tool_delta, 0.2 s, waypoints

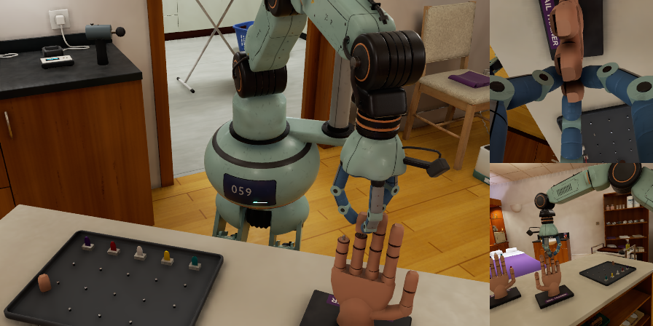R 190 443 640, 1 100 1, -86 2 -50, 15, tips 0 -15 146, 14 8 146, -14 8 145. Base. Camera 684, 1 48 88, 100 -1 0

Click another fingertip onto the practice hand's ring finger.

R500500503500500500485t500520489i477485484m523486484 B500499500
